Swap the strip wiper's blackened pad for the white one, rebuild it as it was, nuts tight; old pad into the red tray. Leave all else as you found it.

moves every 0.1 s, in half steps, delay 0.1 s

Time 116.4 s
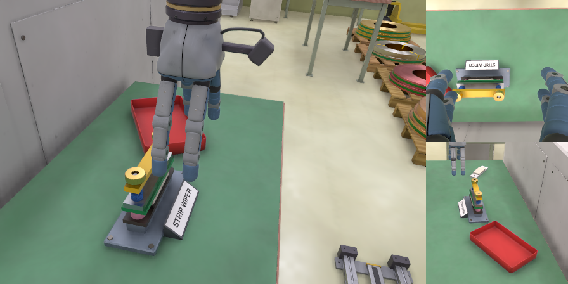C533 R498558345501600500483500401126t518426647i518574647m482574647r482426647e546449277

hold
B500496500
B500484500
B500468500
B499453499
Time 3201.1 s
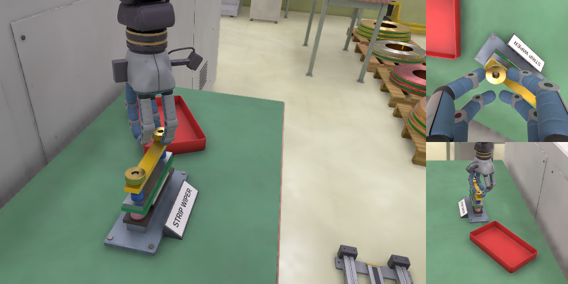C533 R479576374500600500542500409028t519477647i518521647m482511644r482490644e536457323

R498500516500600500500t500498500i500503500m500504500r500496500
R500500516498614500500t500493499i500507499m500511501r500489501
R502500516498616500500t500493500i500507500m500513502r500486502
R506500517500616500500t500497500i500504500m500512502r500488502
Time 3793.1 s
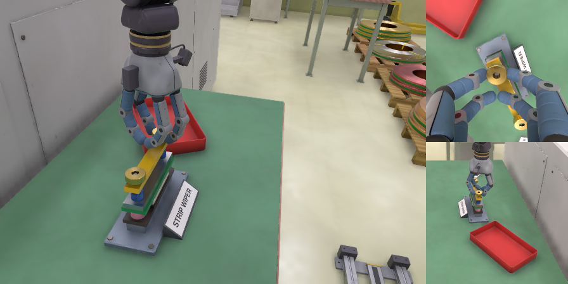C533 R481576372500600500584500446024t519480646i518520646m482506641r482493642e537456322

R504500498500470500500i500483494r500503499
R508500497502450500500r500502499
R512500497502426500500t499510497i500485495m500499500r500501500
R516500498502402500500t499509497i500487496m500501501r500499501
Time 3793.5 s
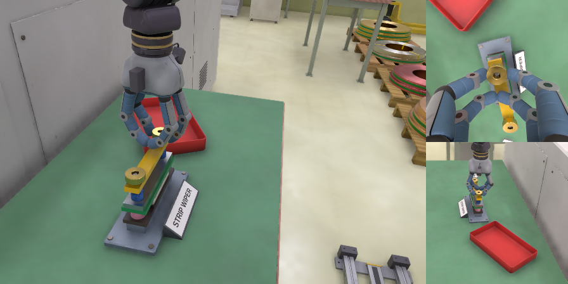C533 R482576371500600500597500476024t519480647i518520646m482506642r482493642e538456321

R516500500500388500500t499508497i500488496m500502501r500498501
R517498504500382500500i500489497m500503501r500497501
R515498508500380500500t499506498i500491497m500503501r500496501
R514500513502380500500m500503501
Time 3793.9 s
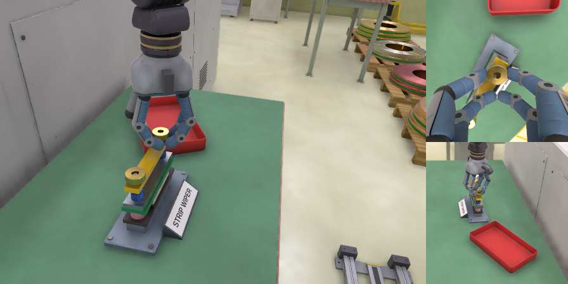C533 R486576372500600500585500553025t519480646i518521647m482509643r482490643e539455321

R512500515502382500500t500507498i500489496m500501500r500499500
R510500515500382500500t500508497i500487495m500498499r500502499
R508500515500380500500t500510497i500485495m500496499r500505499
R502500518500380502500t499509497i500487496m500498499r500503499
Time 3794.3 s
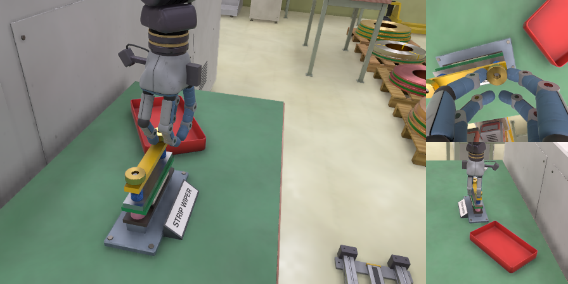C533 R488576375500600500519500598024t519480646i518521646m482509643r482490643e540455322

R500500516502382500500t499510497i500485495m500497499r500503499
R498500516502382500500t499509497i500486496m500499500
R492500515500380500500t499508497i500488496m500500501r500499500
R490500515500380500500i500489497m500502501r500498501
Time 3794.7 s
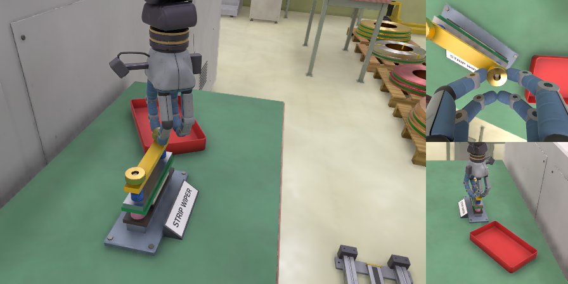C533 R487576378500600500440500580024t519480647i518520646m482507643r482492643e539456324

R487500512502380500500t499507498i500490497m500503501r500497501
R483500506502380500500t499506498i501491497m500503501r500496501
R483500506502382500500m500503501r500497501
R482500502500382500500t500505498i501494498m500504501r500496501
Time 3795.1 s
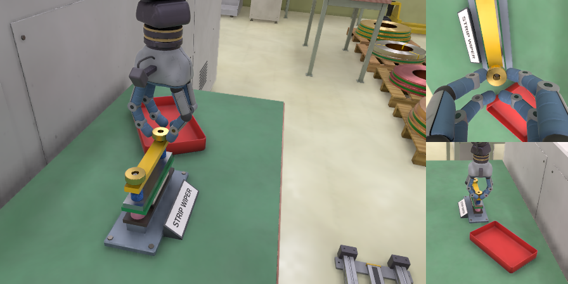C533 R484576380500600500402500520025t519480647i518520646m482510644r482489644e538457325

R482498500500382502500i501494498m500502501r500498501
R483500494500380500500t500508497i501491497m500499499r500501499
R485500490502380500500t499506498i501493498m500501500r500500501
R484500488502382502500t499508498i501491498m500498500r500502500
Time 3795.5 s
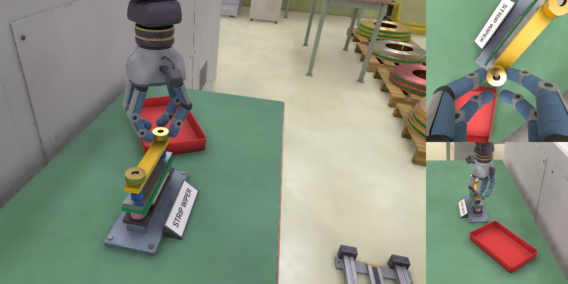C533 R480576379500600500425500434025t519479646i518520646m482511644r482488644e536458325

R488498485500382502500t499506498i501493498m500501500r500499500
R492498483500382502500t499507498i501492498m500499500r500501499
R496500482502382500500t499509497i501491497m500498499r500502499
R502500482502382500500t500507498i501493498m500501500r500499500
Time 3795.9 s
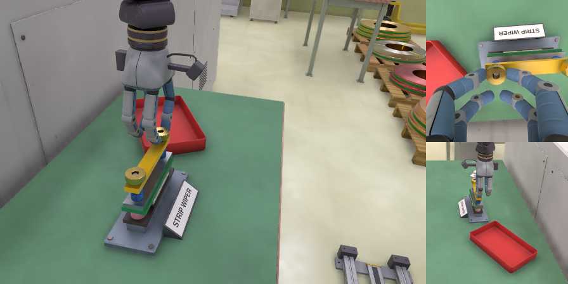C533 R479576376500600500488500401025t519479647i518520646m482511644r482488644e535458324

R502500484502392500500t500508498i501492498m500499500r500501500
R505500487500414500500t500507498i501493498m500501501r500499501
R501500490500444500500i501492498
Rt499508497i501490497m500499499r500501499
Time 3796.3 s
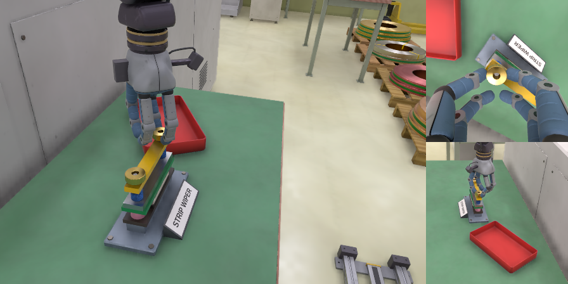C533 R479576373500600500556500417025t519479647i518520646m482511645r482488644e536457322

Rt499506498i501493498m500501500r500499500
R500500500500500500500t499507498i501493498
Rt499508498i501491497m500499500r500501500
R500500500500502500500t500504499i500496499m500499500r500501500
R500500502500508500500t501500500i500499500
R498500502500520500500t500499500i500501500m500501500r500499500
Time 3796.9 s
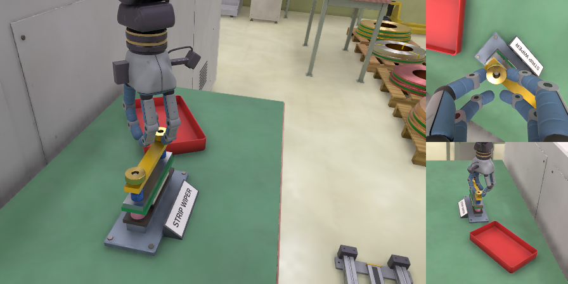C533 R479576373500600500557500418025t519479647i518520647m482511644r482489644e536457322

R498500504500536500500
R497500508498558500500t500499500i500501500m500502500r500498500
R497500512498582500500i500501500m500502500r500498500
R498502514500598500500t500495499i500505500m500506500r500494500
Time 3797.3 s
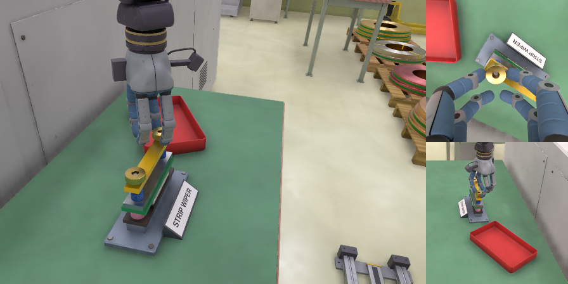C533 R479576374500600500529500404029t519477647i518522647m482512644r482487644e535458323

R500500516500604500500t500493500i500507500m500513502r500488502
R504500516500606500500t500495500i500505500m500513502r500488502
R508500515498606500500i500503500m500511502r500490502
R510500513498606500500t500501500
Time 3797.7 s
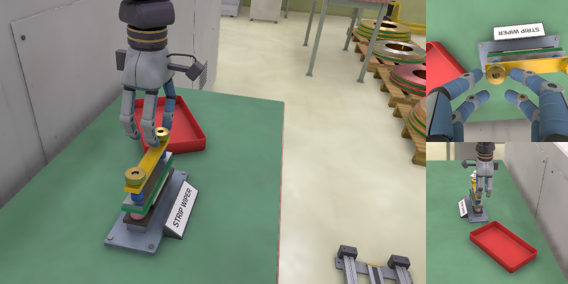C533 R479576378500600500458500409040t519471647i518527647m482523646r482477646e535458325

R512500513498606500500
R513500509500606498500
R515502506500606498500r500499500
R515500504500606500500m500501500
